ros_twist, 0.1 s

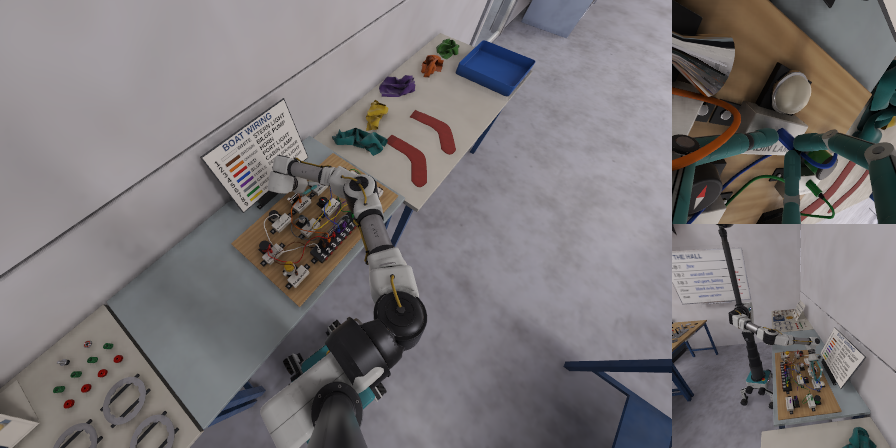R 706 -415 50, 18 -65 -74, 17 -72 67, 16, tips 0 -13 200, 7 13 200, -7 13 200. Base. Camera 28 -41 1099, 38 -27 -88, -59 -81 0

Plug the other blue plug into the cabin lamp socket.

twist: {linear: {x: 0.000, y: 0.000, z: 0.000}, angular: {x: 0.00, y: 0.00, z: 0.00}}
gripper: {position: 0.001}
thumb: {thumb_x: 0.000, thumb_y: 0.000, thumb_z: 0.000}
index: {index_x: 0.000, index_y: 0.000, index_z: 0.000}
middle: {middle_x: 0.000, middle_y: 0.000, middle_z: 0.000}
cmd_vel: {linear: {x: 0.000, y: 0.000}, angular: {z: 0.00}}
